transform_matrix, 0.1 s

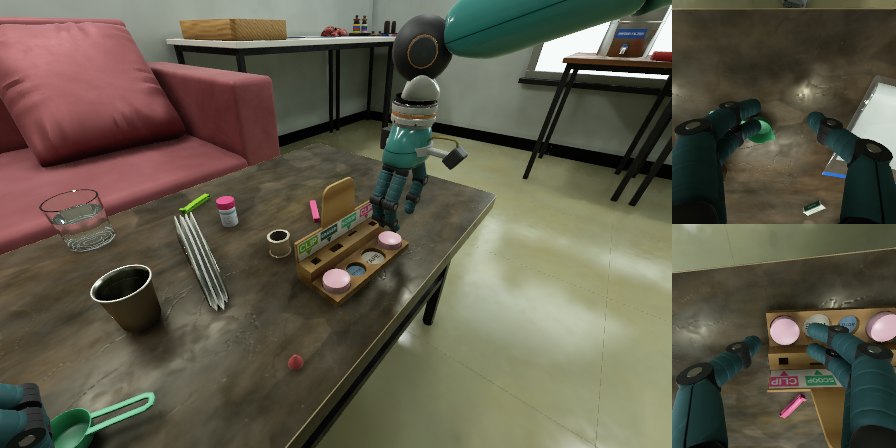R 439 -372 82, 0 -1 -100, -22 98 -1, 46, tips 0 -32 145, 12 31 147, -12 31 147. L 337 122 82, -1 0 -100, -21 98 0, 46, tips 0 32 145, 12 -31 146, -12 -31 146. Base. Head -34 34. Camera 158 -50 337, 69 -47 -56, -56 -83 0
right matrix: -0.976 -0.219 0.002 0.439 -0.219 0.976 -0.008 -0.372 0.000 -0.009 -1.000 0.082; gripper: 0.046; thumb: 0.000 -0.032 0.145; index: 0.012 0.031 0.147; middle: -0.012 0.031 0.147
left matrix: -0.978 -0.208 -0.011 0.337 -0.208 0.978 -0.002 0.122 0.011 0.001 -1.000 0.082; gripper: 0.046; thumb: 0.000 0.032 0.145; index: 0.012 -0.031 0.146; middle: -0.012 -0.031 0.146
base: 0.000 0.000 0.000
head: -0.599 0.589

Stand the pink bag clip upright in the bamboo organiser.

right matrix: -0.979 -0.206 0.004 0.443 -0.206 0.978 -0.005 -0.374 -0.003 -0.005 -1.000 0.086; gripper: 0.045; thumb: 0.000 -0.030 0.145; index: 0.012 0.029 0.147; middle: -0.012 0.029 0.147
left matrix: -0.978 -0.208 -0.011 0.337 -0.208 0.978 -0.001 0.122 0.011 0.001 -1.000 0.082; index: 0.012 -0.030 0.146
